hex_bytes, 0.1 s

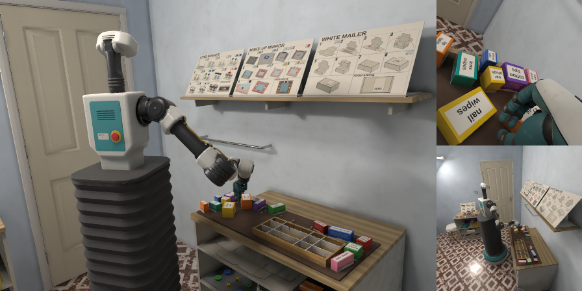R 70 604 1504, 0 100 2, -21 -2 98, 8, tips 15 35 124, 23 58 125, 6 58 125, -10 40 66, -21 39 59. Base. Camera 699, -1 21 98, 100 6 0

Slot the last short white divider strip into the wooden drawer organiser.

79E87380880F8008E0EA6800800800800800800800800800800800800800800800800800800
